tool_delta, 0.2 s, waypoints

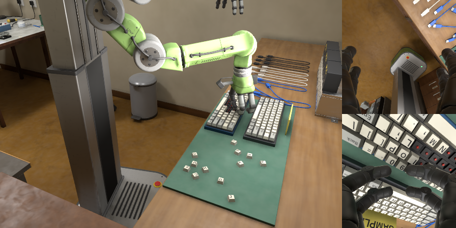R 263 526 885, 12 99 2, -15 0 99, 19, tips 18 -18 131, 18 17 131, -18 18 131, -18 -17 131. L 276 262 1387, 0 100 0, 39 0 -92, 126, tips 18 74 147, 18 -74 147, -18 -74 147, -18 74 147. Base. Camera 1378, 0 52 85, 100 0 0

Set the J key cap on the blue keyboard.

R519456499498501480499t500500500i500500500m500500500r500500500 L500500500 B500500500
